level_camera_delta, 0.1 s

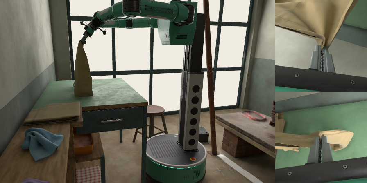R -502 5 1879, -45 74 -51, -48 28 83, 3. L -404 2 1550, -65 73 20, 4 29 -96, 3. Base. Camera 1225, 0 25 97, 100 -1 0

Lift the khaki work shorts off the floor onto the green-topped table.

R500507519500500500497 L499506518500500501497 B500500500
